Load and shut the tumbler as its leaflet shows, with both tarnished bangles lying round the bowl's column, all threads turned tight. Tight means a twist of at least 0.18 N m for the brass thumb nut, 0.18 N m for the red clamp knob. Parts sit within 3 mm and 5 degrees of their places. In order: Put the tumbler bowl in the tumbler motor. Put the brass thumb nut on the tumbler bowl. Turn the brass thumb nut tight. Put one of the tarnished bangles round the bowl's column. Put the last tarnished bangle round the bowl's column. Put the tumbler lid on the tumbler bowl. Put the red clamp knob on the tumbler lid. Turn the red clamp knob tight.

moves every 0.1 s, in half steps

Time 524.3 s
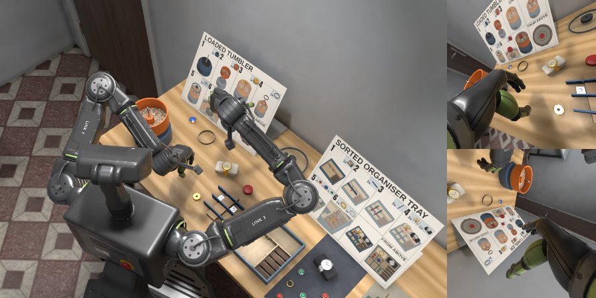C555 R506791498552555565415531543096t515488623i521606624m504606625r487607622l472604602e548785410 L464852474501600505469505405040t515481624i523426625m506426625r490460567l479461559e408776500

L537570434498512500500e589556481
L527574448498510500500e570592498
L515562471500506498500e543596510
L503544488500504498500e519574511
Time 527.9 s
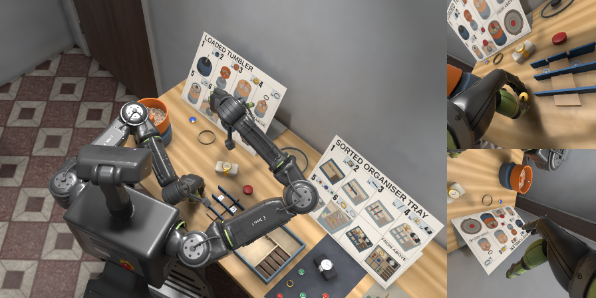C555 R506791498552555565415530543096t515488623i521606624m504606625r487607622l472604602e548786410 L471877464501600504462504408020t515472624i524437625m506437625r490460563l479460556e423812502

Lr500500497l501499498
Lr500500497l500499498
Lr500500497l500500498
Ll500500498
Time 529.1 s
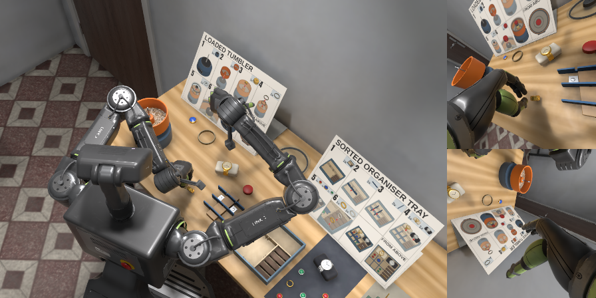C555 R506791498552555565415530543096t515488623i521606624m504606625r487607622l472604602e548785410 L461862471501600505480505402001t516460620i523443623m506443622r490458556l478458551e416794503

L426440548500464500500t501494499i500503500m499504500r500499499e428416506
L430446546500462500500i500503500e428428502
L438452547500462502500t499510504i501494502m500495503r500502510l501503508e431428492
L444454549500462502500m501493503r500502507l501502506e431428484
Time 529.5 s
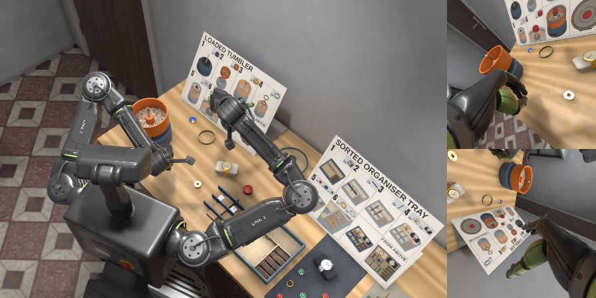C555 R506791498552555565415531543096t515488623i521606624m504606625r487607622l472604602e548786410 L447851481500600505508505400005t516462622i523442624m506442624r490459561l479460555e401777503

L464466534500472500500t499510503r500501505e451454489
Lr500500502l500500502e482484497
Lm500499500r500500502l500501502
Lr500500502l500500502
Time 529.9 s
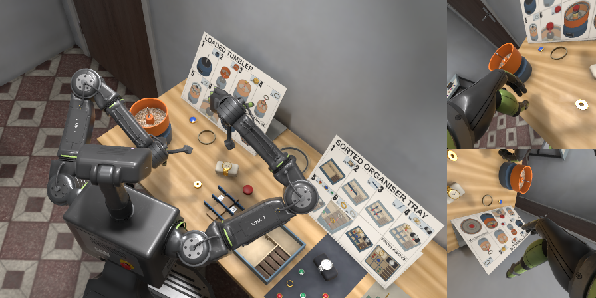C555 R506791498552555565415531543096t515488623i521606624m504606625r487607622l472604602e548785410 L444848484500600505517505402015t515468624i524438625m507438625r490460565l479461559e395771501

L504502498t500512500i500488500m500488499r500500502l500500501
L514508493500502500500m500487500
L533520488500506500500i500490500
L557534483500510500500t500504500
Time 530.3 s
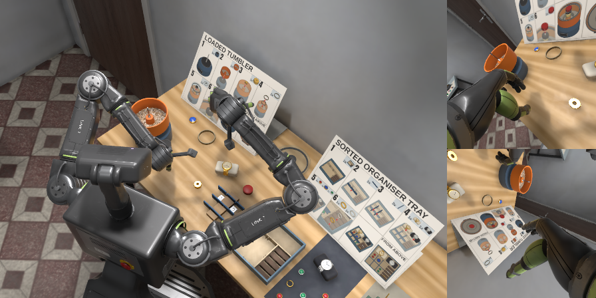C555 R506791498552555565415531543096t515488623i521606624m504606625r487607622l472604602e548785410 L449851483499600505514505401038t515480624i524426625m507426625r490460566l479461559e400773501

L573544480500516500500
L579548478500520500500
L579552478500518498500
L571552480500516498500e563552489
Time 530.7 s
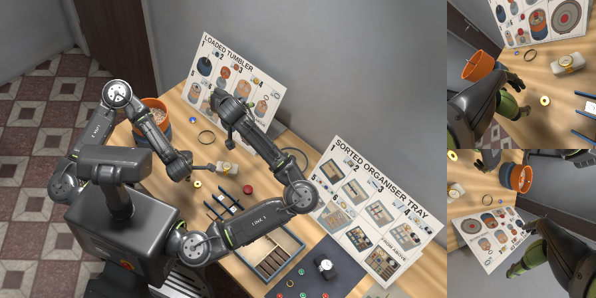C555 R506791498552555565415530543096t515488623i521606624m504606625r487607622l472604602e548785410 L466862479500600504501504400040t515481624i524426625m506426625r490460566l479461559e416781498

L553548485500512498500e544568502
L528540493500508498500e521570513
L508526496e507548512
Le500520506
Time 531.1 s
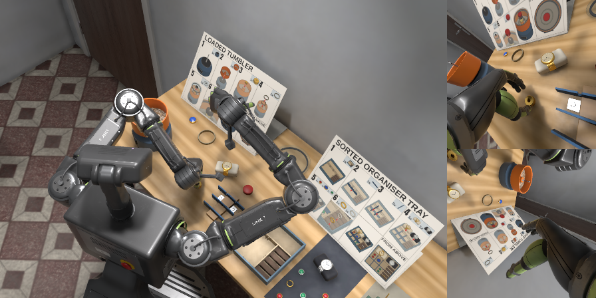C555 R506791498552555565415531543096t515488623i521606624m504606625r487607622l472604602e548785410 L472870477500600504496504400040t515481624i524426625m506426625r490460566l479461559e422793499

hold
hold
hold
Lt500501501i500498501m500501500
Lt500508501i499491502m499510495
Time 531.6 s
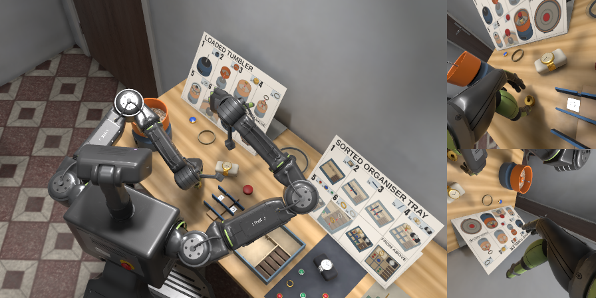C555 R506791498552555565415530543096t515488623i521606624m504606625r487607622l472604602e548786410 L472870477500600504496504400041t515481624i524425625m506426625r490460566l479461559e422794499

Lt500518501i496480501m498522480
Lt500526499i493477499m499528461
Lt500523498i494479497m501519457
Lt500514497i495488497m501507473
